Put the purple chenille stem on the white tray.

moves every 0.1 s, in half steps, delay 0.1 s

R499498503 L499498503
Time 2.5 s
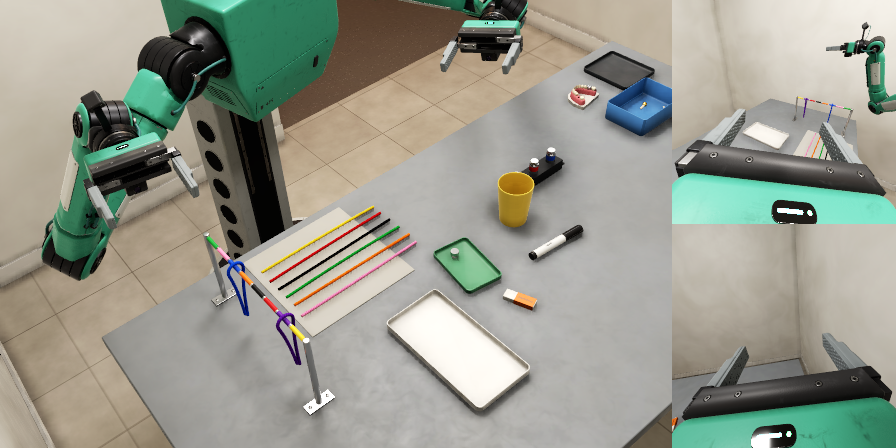C544 R423662437551508414415493448110e350737498 L547690552459507409410514542110e571723687

B500500494
B500500480
B500500463
B500500449
B500500442
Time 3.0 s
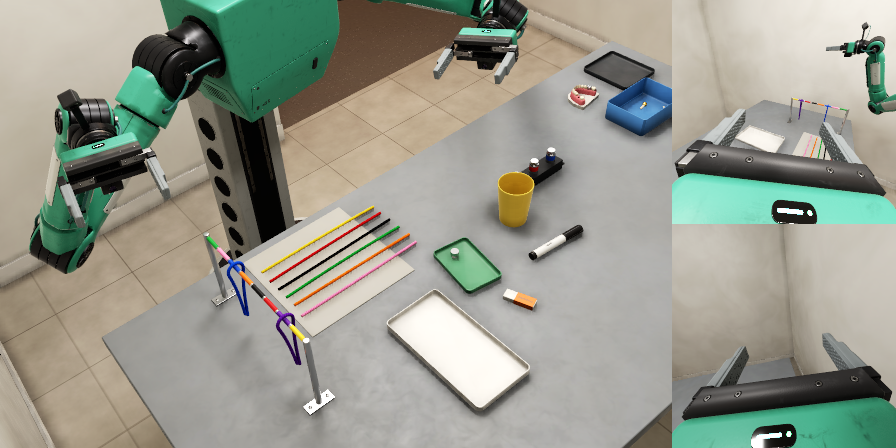C544 R404662438542508410410493457110e337737507 L539690540450507414415514551110e576723672

B500500443
B500500451
B500500465
B500500483
hold
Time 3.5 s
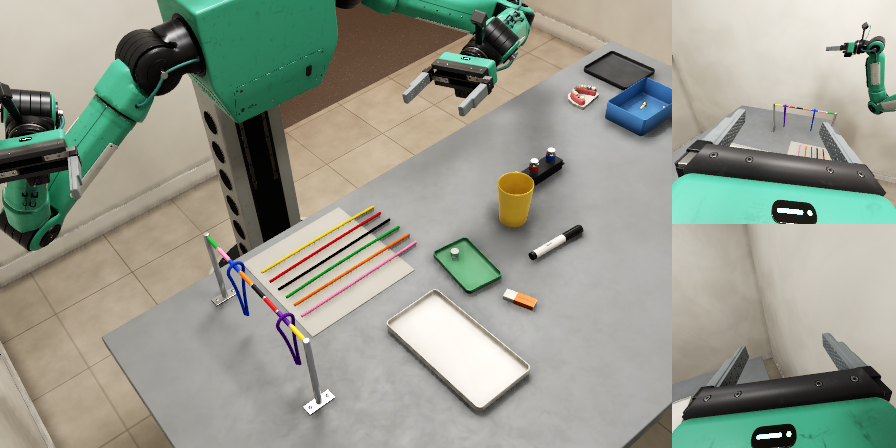C544 R376662444528508404404493471110e321737522 L524690524437507423424514563110e582723649

hold
hold
hold
L486506486504502499489
L471514466509502495478
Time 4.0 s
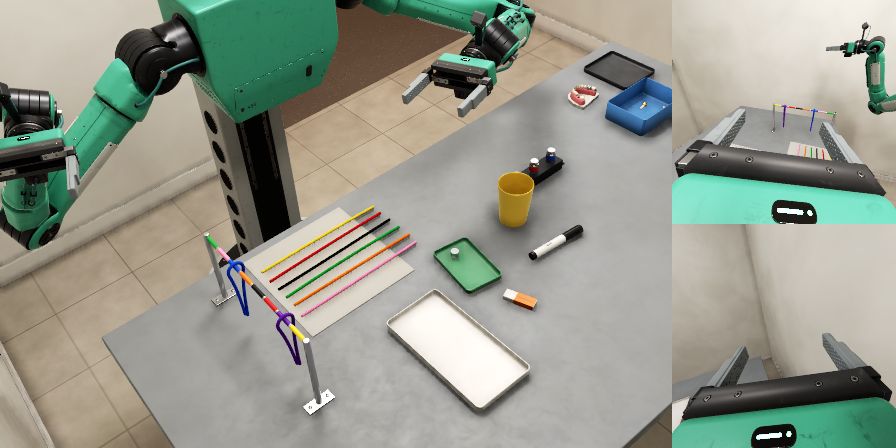C544 R376662444528508404404493471110e321737522 L523690523437508423424513564104e582723647

L454522442513504493500
L443528429516504490490
L437534425518504490500
L437534425519504489489
L437534425519504489500
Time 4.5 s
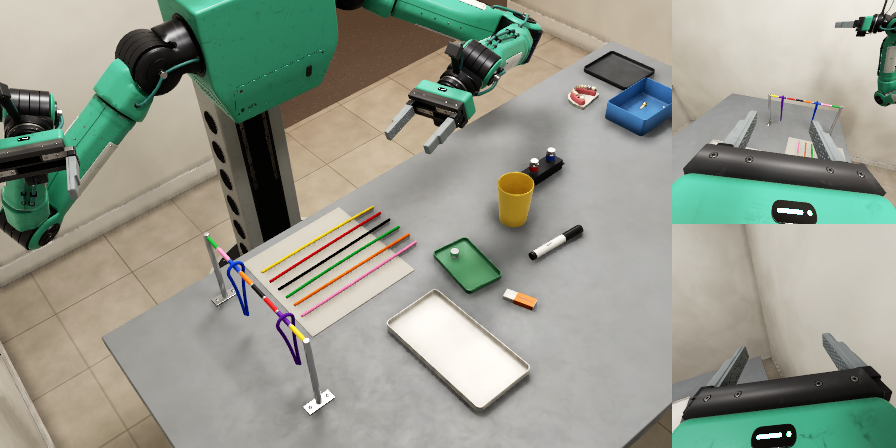C544 R376662444528508404404493471110e321737522 L509699504435525428428510568067e580720622

L439534424517504488489
L439536424517502488500
L440536426517502488489
L439538428517502488500e456474405
L441540428518502490489e448476408
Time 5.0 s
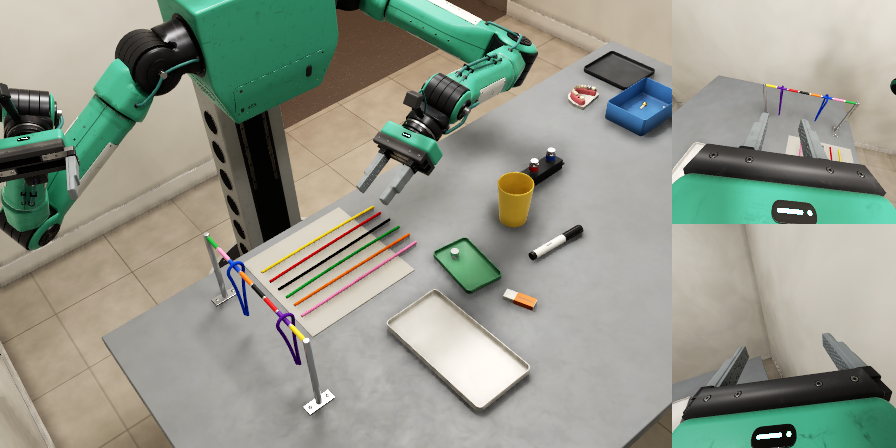C544 R376662444528508404404493471110e321737522 L492709482437543436431506572045e570714595

L441540428517502488500e441478411
L439542428517502488500e435478413
L439546430515502488500e430478416
L443548435515502488500
L451542445513502489500
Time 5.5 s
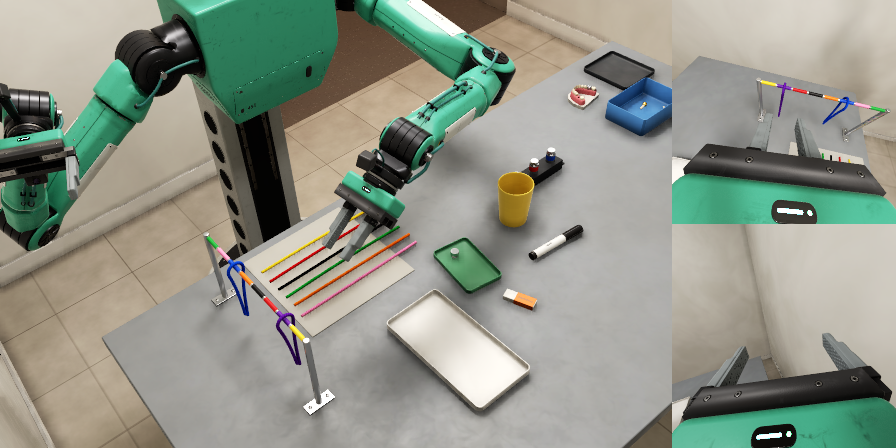C544 R376662444528508404404493471110e321737522 L475721462440559446433501575034e552709572

L457540456511502490500
L468532469507500491500
L479524482504500494500
L491510493
hold
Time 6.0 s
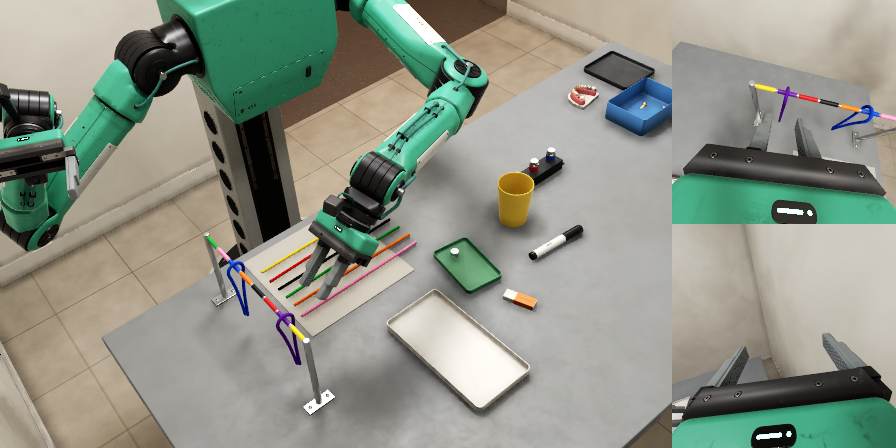C544 R376662444528508404404493471110e321737522 L467730454444567451434500576034e540707563

L501498502500498500500
hold
L499498504500500500500
L499498503
L489508493
L477520483
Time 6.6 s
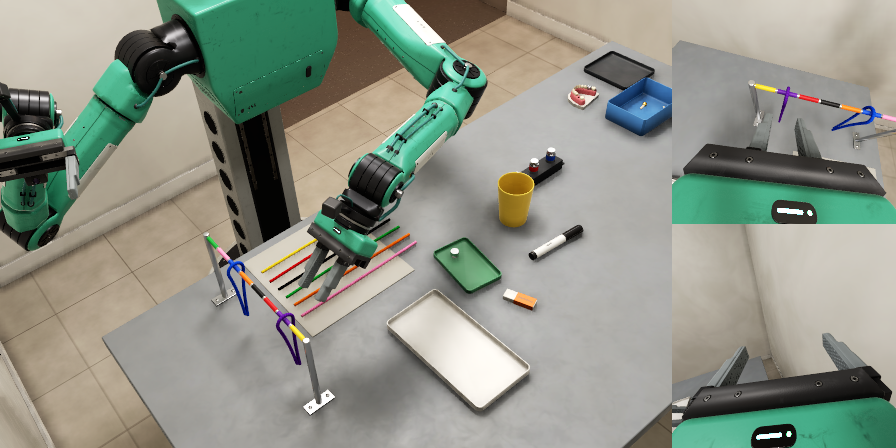C544 R376662444528508404404493471110e321737522 L466730453444567451434500575034e539708562

L468530475
L465532474
L472528480
L481520488
L492510494e482496491
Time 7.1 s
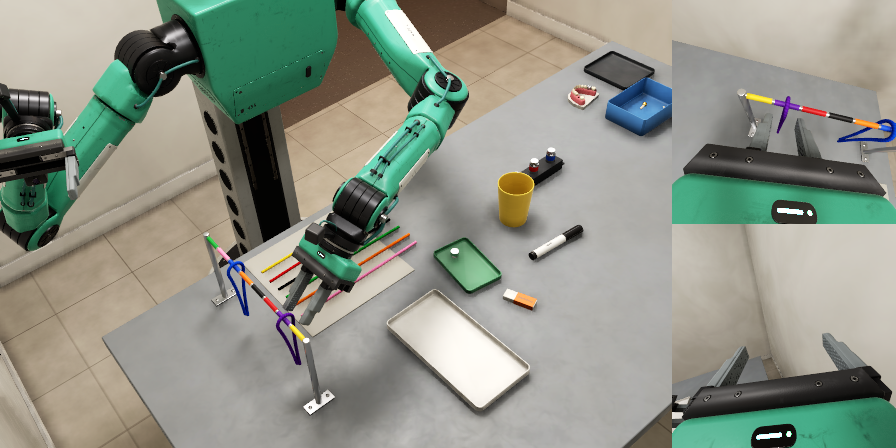C544 R376662444528508404404493471110e321737522 L458738447444567451434500575034e529711558

hold
hold
L499498504500500500466
hold
L499496503
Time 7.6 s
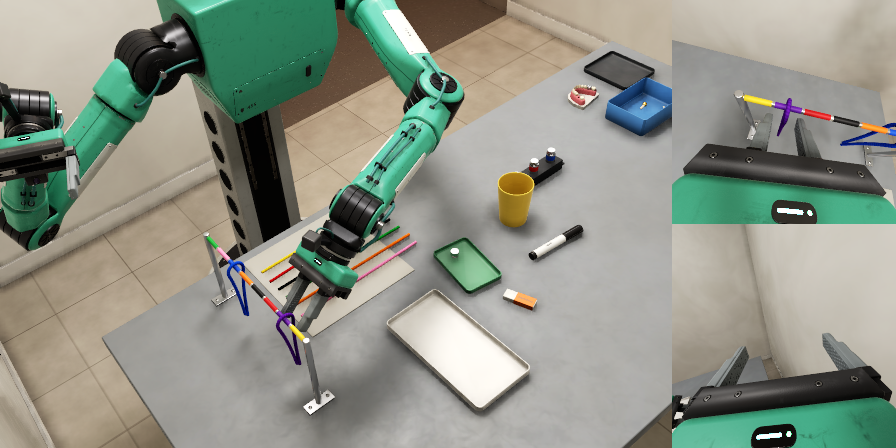C544 R376662444528508404404493471110e321737522 L458739446444567451434500575013e528710557

hold
hold
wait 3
L500496506
hold
hold
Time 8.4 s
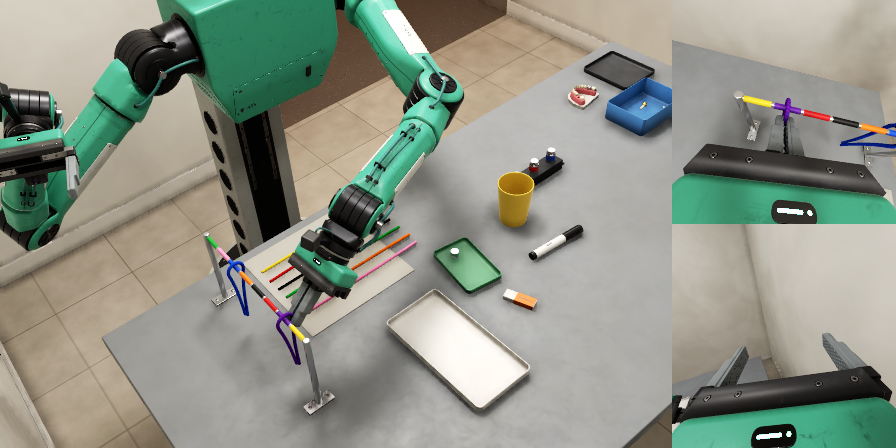C544 R376662444528508404404493471110e321737522 L457739446444567451434500575003e529710558

hold
hold
L503484503
L505470502
L505456502
L501444504
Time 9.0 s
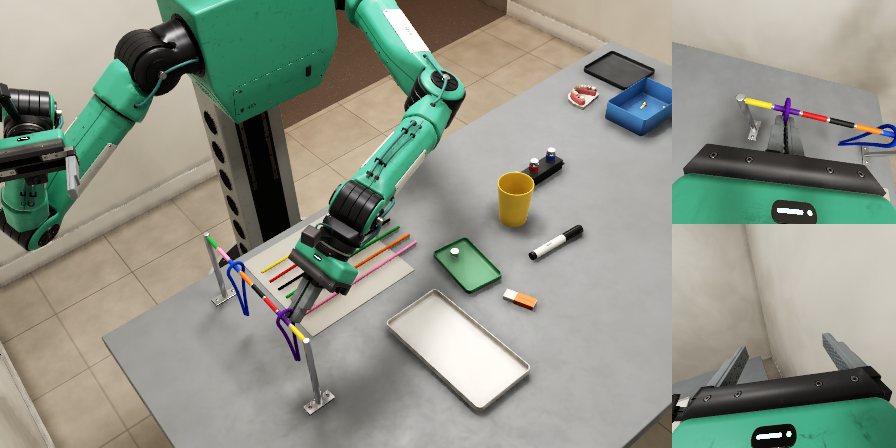C544 R376662444528508404404493471110e321737522 L458735446444567451434500575003e529707557

L499432503
L496424499
L492420496
L490422497e486448486
L493420498
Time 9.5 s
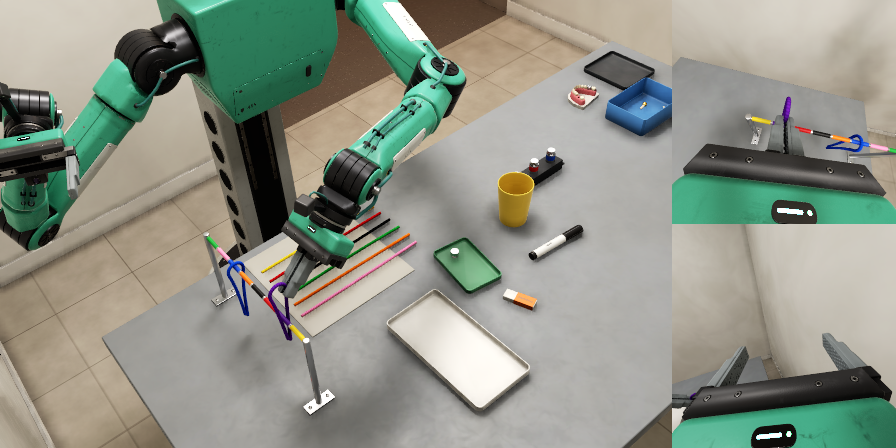C544 R376662444528508404404493471110e321737522 L457716445444567451434500575003e528696554

L496420501
L499432503
L499444503
L499470504
hold
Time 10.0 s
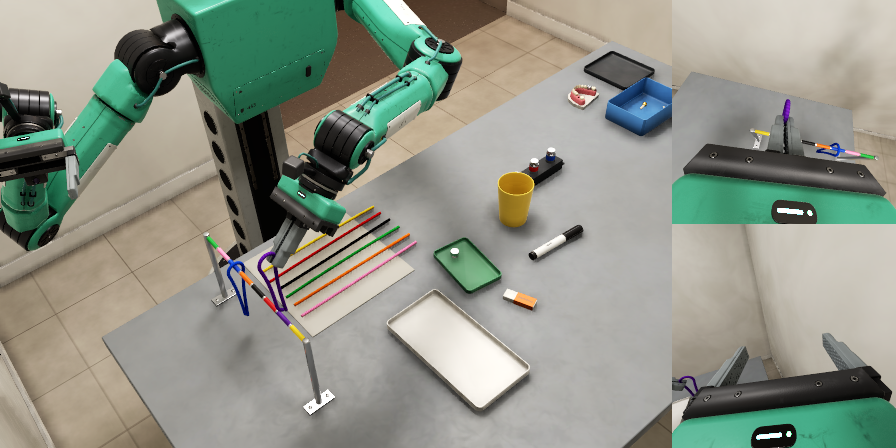C544 R376662444528508404404493471110e321737522 L456699445444567451434500575003e526687553

hold
hold
hold
L515498507494502496500
L531498510488504489500
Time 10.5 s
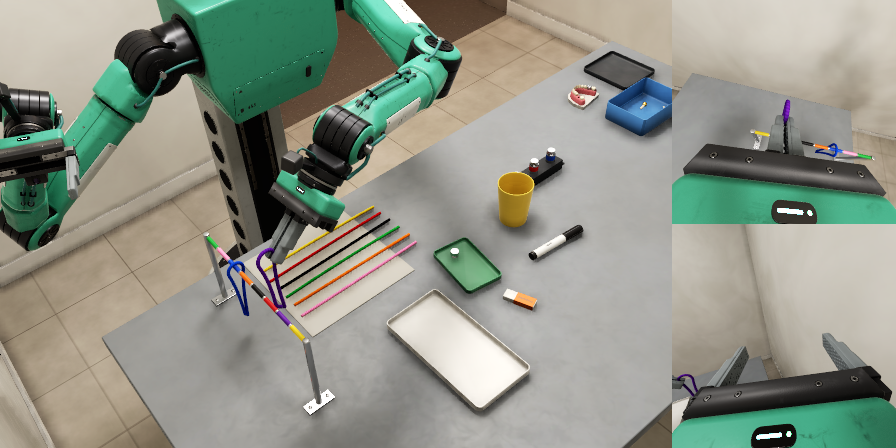C544 R376662444528508404404493471110e321737522 L457699445445567450435502576003e528687553

L548504517483506483500
L560510521479508478500
L565516522478508474500e555504529
L562522520480508473500e550502529
L558528520482510472500e543506527
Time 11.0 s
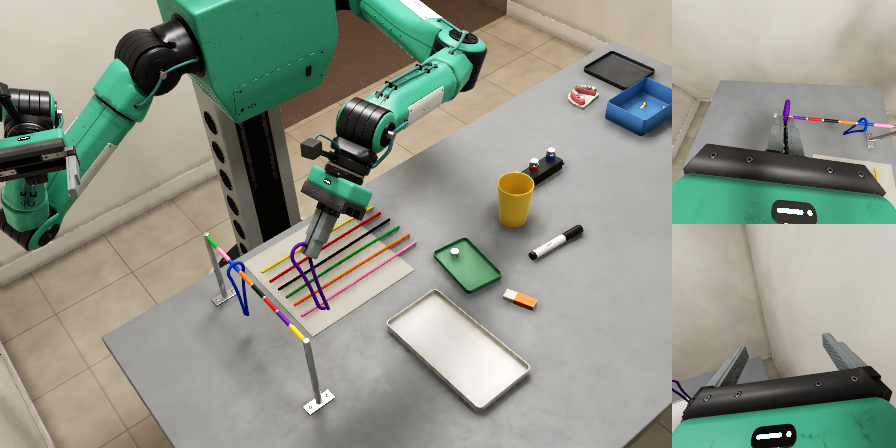C544 R376662444528508404404493471110e321737522 L473703449455567441443529577003e542688561

L557534518481510471500e542512530
L555538519483508470500e537510525
L555540519486508471500e535512528
L553540517485510469500e533506527
L551544518487510469500
